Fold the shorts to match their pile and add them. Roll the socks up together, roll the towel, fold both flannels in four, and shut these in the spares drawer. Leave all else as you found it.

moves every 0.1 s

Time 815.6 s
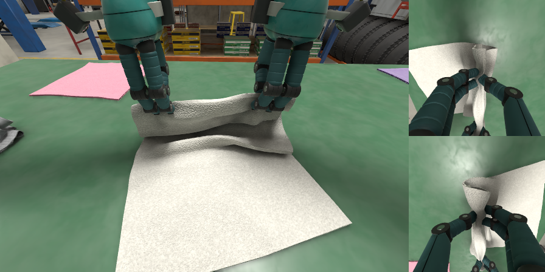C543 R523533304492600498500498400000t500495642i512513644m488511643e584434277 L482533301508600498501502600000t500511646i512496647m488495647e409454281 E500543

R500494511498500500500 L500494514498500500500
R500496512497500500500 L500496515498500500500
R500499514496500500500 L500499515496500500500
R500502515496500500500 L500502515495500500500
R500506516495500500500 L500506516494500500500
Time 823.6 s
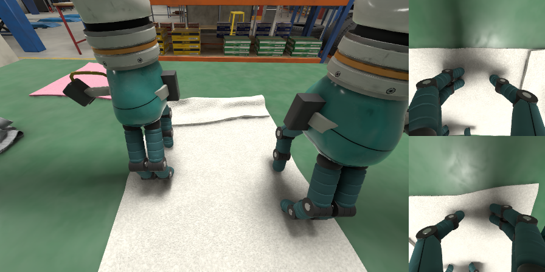C543 R529550274495600501500501400045t500469646i512531646m488530646e583438278 L482550288505600500501500600045t500532646i512470646m488470646e412460282 E500543

R498501486 L498501497
R498500486 L498500496
R498501488e495501502 L498501496t500500499
R498501489 L499501497
R498500491m500501501 L499501498m500499500
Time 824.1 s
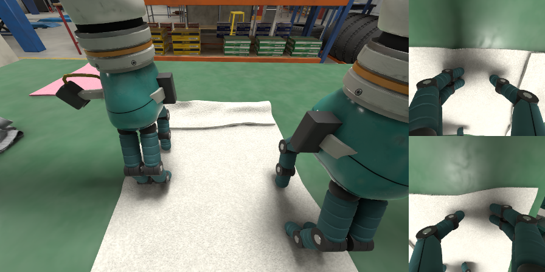C543 R528550268495600501500501400045t500469646i512531647m488530646e581438279 L482550286505600500501500600044t500532645i512469647m488470647e411459282 E500543

R499501494
Lt500500501
hold
hold
R500493500 L500492500
R500485501 L500485501
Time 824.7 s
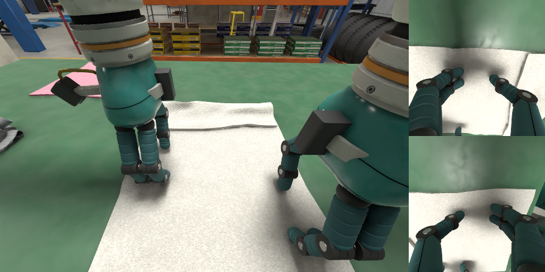C543 R527547267495600501500501400046t500469646i512532647m488531647e581438279 L482547286505600500501500600045t500532646i512468647m488469647e411459282 E500543

R500484503500500500500i500500499 L500484503501500500500i500499500e500486499
R500488503i500498500 L500488502i500501500
R500494502 L500494502
R500498501i500499500m500500499 L500498501
hold
hold
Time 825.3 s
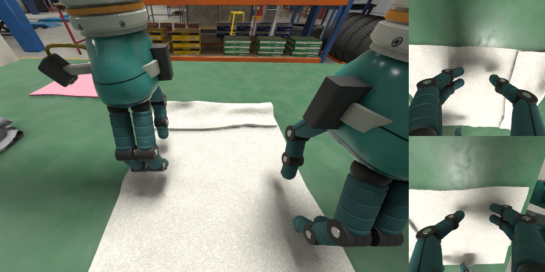C543 R527543267495600501500501400045t500469646i512531647m488531647e583433277 L482543287505600501501499600045t500532646i512469647m488469647e411454281 E500543

R500499504t500492500i500508500m500508500 L500499502t500508500i500492500m500492500
R500498509501500500500t500488500i500512500m500512500 L499498504t500512500i500488500m500488500
R501497513e501494498 L499497506501500500500
R501497516e501495497 L499497507
R500498520501500501500e503497498 L499498508501500499500
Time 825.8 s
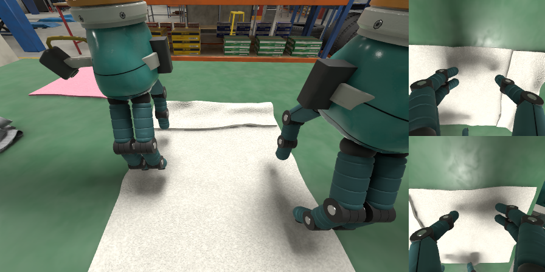C543 R528542273495600502500502400067t500458646i512542647m488541646e583431276 L481542289505600501501498600067t500543646i512458647m488458647e410453281 E500543

R500498523e503498498 L499498509
R501500526e503501500 L498500510
R501497529501500501500e503500499 L498497512501500499500
R501499529 L498500511
R501499531 L498499513501500500500
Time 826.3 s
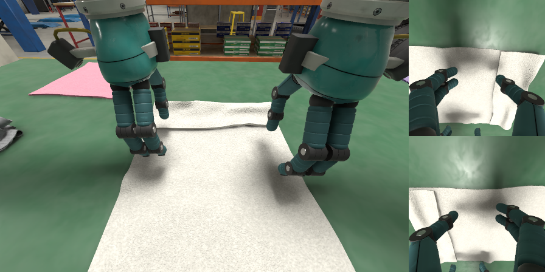C543 R528540288493600503500503400068t500457646i512542647m488542646e585431276 L480541295507600503501497600068t500543646i512457647m488458647e409453281 E500543

R500499531501500500500 L499498514
R500500529 L499500514501500499500
R500500527501500501500 L499501514501500499500
R500500526 L499500515
R501500524 L500500514
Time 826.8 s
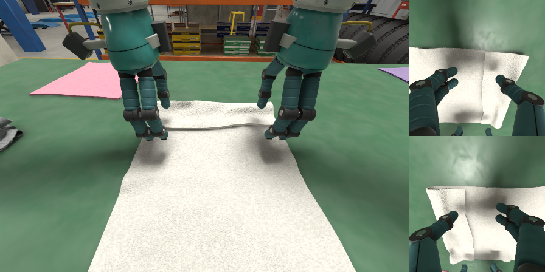C543 R529540304492600504500504400068t500457646i512542647m488542646e585436277 L480540303508600504501496600068t500543646i512457647m488458647e409454281 E500543

R500501522501500500500 L500501515
R499502520 L500502517
R499503518 L499503518
R500504517 L500504517
R500504515 L500504516
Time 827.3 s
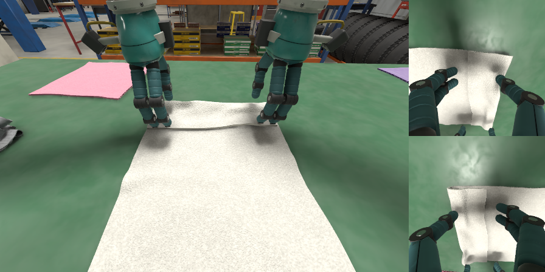C543 R529541315492600504500504400068t500457646i512542647m488542646e584440279 L480541312508600504501496600068t500543646i512457647m488458647e412456282 E500543

R500502509 L500502510
hold
hold
hold
R500503500 L500503500
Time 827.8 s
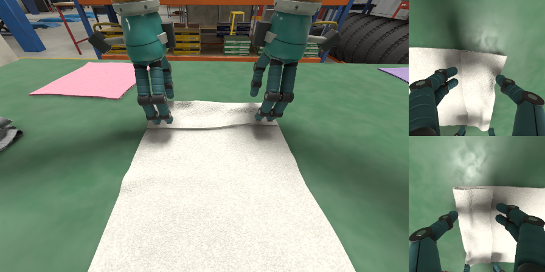C543 R529542317492600504500504400068t500457646i512542647m488542646e583442280 L480542315508600504501496600068t500543646i512457647m488458647e413457282 E500543

R500506500500500499500 L500506500500500501500
R500508499500500498500 L500508499500500502500
R500508500500500498500 L500508498500500502500
R500509500e492502502 L500509499500500502500
R499509499500500498500e492502502 L500509499500500502500
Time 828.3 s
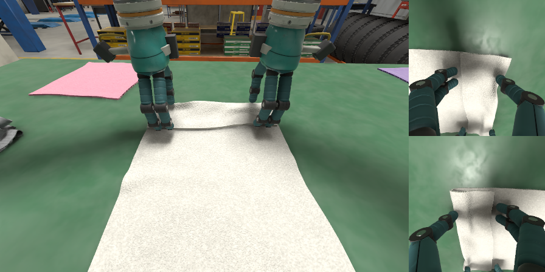C543 R529546317495600504500504400068t500457646i512542647m488542646e580443281 L480546315505600504501496600068t500543646i512457647m488458647e415459283 E500543

R499507500e494503502 L501508499
R500507499499500499500 L500508499499500501500
R500503500 L500503500500500501500
hold
hold
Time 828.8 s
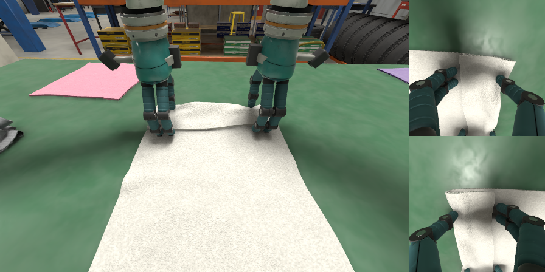C543 R529549316497600504500504400069t500457646i512542647m488542646e578445282 L480549314503600504501496600069t500543646i512457647m488458647e416461283 E500543

hold
R500501502t500505500i500495500m500495500 L500501502t500495500i500505500m500505500
R500500503501500500500 L500501503
R500500503t500505500 L500500503t500495500
R500501504t500505500i500495500m500495500 L500500503t500495500i500505500m500505500
R500501504t500505500i500495500m500495500 L500501504501500500500t500495500i500505500m500505500
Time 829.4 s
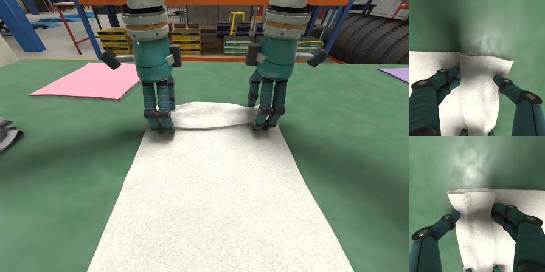C543 R529549318497600504500504400059t500462646i512538647m488538646e578445282 L480549315503600504501496600060t500538646i512461647m488462647e417461284 E500543

R500500504501500500500t500505500i500495500m500495500 L500501504t500495500i500505500m500505500
R500500504t500505500i500495500m500495500 L500500504t500495500i500505500m500505500
R500501504t500505500i500495500m500495500 L500500504501500500500t500495500i500505500m500505500
R500501503501500500500t500505500i500495500m500495500 L500501503t500495500i500505500m500505500
R500500503t500505500i500495500m500495500 L500501503t500495500i500505500m500505500
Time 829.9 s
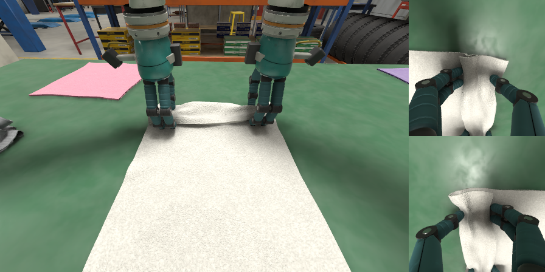C543 R529549320497600505500505400046t500469646i512532647m488532647e578446282 L480549317503600505501495600046t500531646i512467647m488468647e417461284 E500543

R500501503501500500500t500506500i500495500m500495500 L500501504501500500500t500494500i500505500m500505500
R500501503t500506500i500495500m500495500 L500501504t500494500i500506500m500505500
R500500504501500500500t500506500i500495500m500495500 L500501503501500500500t500494500i500506500m500505500
R500501504502500500500t500506500i500495500m500495500 L500501503502500500500t500494500i500506500m500505500
R500501504t500506500i500495500m500495500 L499500504t500494500i500506500m500505500
